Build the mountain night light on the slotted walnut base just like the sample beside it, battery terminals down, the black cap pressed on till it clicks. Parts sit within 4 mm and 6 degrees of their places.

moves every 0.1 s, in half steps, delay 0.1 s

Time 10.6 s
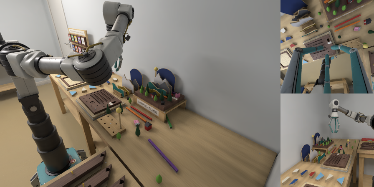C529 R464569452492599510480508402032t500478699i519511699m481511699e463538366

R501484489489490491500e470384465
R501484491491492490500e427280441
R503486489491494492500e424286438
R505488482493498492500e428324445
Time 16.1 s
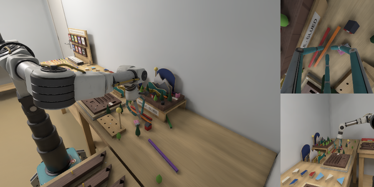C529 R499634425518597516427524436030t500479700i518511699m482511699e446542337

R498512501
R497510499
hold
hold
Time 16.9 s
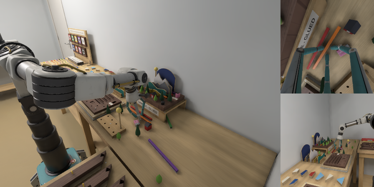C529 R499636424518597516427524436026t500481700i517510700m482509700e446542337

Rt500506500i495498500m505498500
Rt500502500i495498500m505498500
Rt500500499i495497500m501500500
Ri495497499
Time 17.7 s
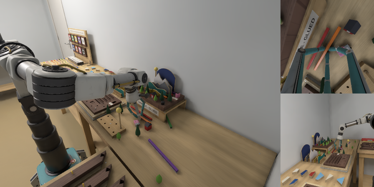C529 R499637424518597515427524436013t500485699i509506699m488507699e446542337

R496494501t500518494i483488492m516488493
R495476504i486487493m511488494
R491452505i488487493
R470428518498500501500m510488494
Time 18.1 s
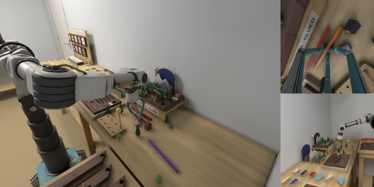C529 R499636424518597515427523436005t500487699i504505698m495505697e446542337

R444414530497500503500i485489492m515489493
R418406547494500506500
R401402558494500508500
R389410566492500509500
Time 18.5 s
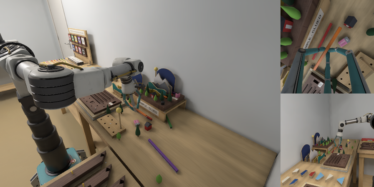C529 R491624428516598514426522436005t500487699i504505698m496505697e446541337

R377424570492500509500
R370448574490500509500e543458562
R365468576491500511500e546450580
R363488579491500511500
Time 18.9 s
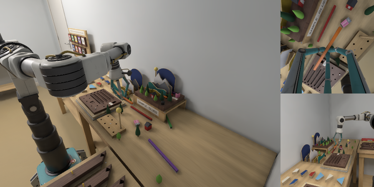C529 R472611439512599510425515435005t500487699i504505698m496505697e452535345

R361504579491500511500
R361520579491500511500
R365532576491500511500e547468628
R374540571493500511500
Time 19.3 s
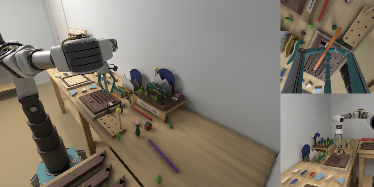C529 R448610452506600504425507435005t500487699i504505698m496505697e461526364

R388544563495500510500
R416546545496500508500
R448546527
R474534512
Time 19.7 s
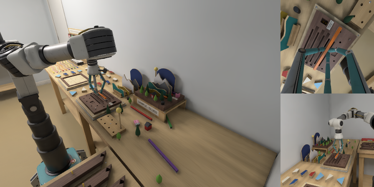C529 R429618463501600499424501435005t500487699i504505698m496505697e467523387

R488518502501500502500
R496504499
hold
hold
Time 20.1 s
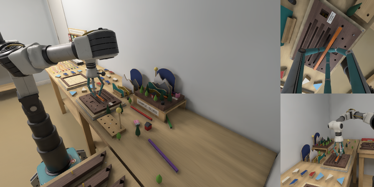C529 R426623464500600499424499435005t500487699i504505698m496505697e467525391

hold
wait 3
R499502498507504502500
R501506497511506503500
R501506496511506503500
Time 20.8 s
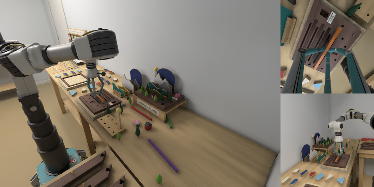C529 R426623464499600500424500435005t500487699i504505698m496505697e467525390

hold
hold
hold
hold
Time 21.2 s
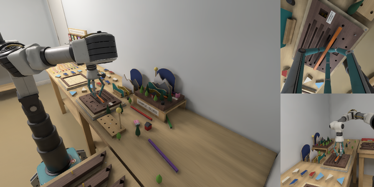C529 R426624464498600505422502437005t500487699i504505698m496505697e467527385

hold
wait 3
R486500515496498493500e503486537
R475502527491494486500e504476585
R473498527489494485500
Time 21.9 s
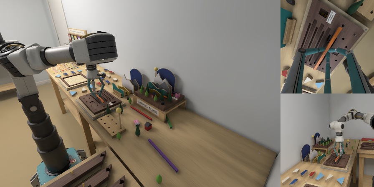C529 R426624464499600505423502437005t500487699i504505698m496505697e467527387

R481494519488496487500
R491496505
R497500499
hold
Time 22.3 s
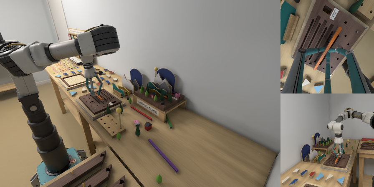C529 R423624468507600498425504434005t500487699i504505698m496505697e467523401

hold
hold
R496498501
hold
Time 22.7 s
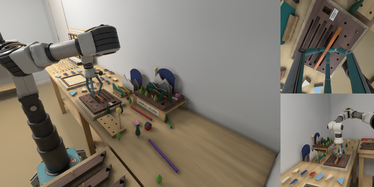C529 R424624467507600498425503434005t500487699i504505698m496505697e468523401

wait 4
R496500501
R496504501499500498500
R496506501
R496506501
R496506499
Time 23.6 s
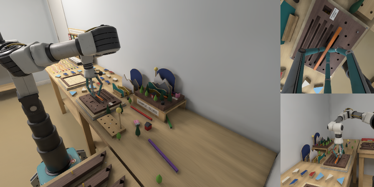C529 R424625468507600498425504434005t500487699i504505698m496505697e468523402

R493506498
R492506500502500499500
R491504505504500501500
R494504506505500503500
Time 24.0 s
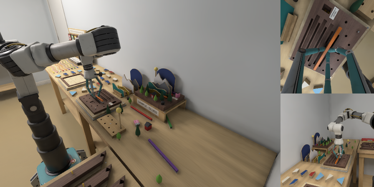C529 R423626467507600498425504435005t500487699i504505698m496505697e468524403

R497506503506500506500
R500508500508500506500
R501508497508500506500
R501506496506500505500
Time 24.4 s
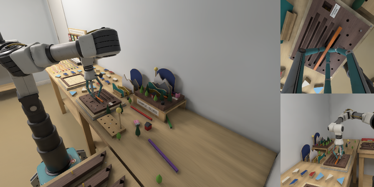C529 R423628468505600501424504435005t500487699i504505698m496505697e468526400

R499506498
R496498501500500500500
hold
hold
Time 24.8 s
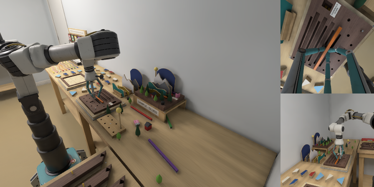C529 R423628468503600504424504435005t500487699i504505697m496505697e468527396

hold
hold
hold
R497498499t500508498i492494497m507494497
Rt500499500i499500500m500500501
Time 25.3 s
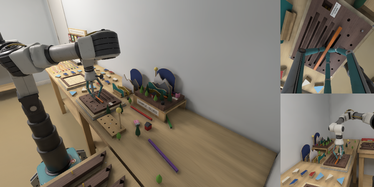C529 R423628468503600503424505435005t500487699i504505697m496505697e468527397

Ri501500500m499500500
Rt500499500i501501500m499501500
Rt500499500i502501500m498501500
Rt500498500i502501500m498501500
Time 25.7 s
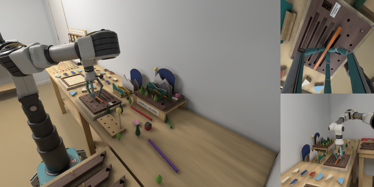C529 R423628468503600503424505435009t500484699i505506698m494506698e468527397

Rt500498499i503502500m497502500
Ri503502500
R498498501t500501500m497501500
Rt500502500i502501500m498501500
hold
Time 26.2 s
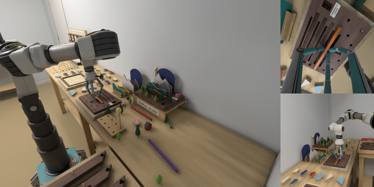C529 R423628468503600503424504435014t500483699i508508697m491508698e468527397

Rm501500500
Ri499499500
hold
Ri500499500m499500500
Rt500499500i504501501m496501501
Rt500499501i505501502m495501502
Rm495501502
R498496501t500497500i507502501m493502501
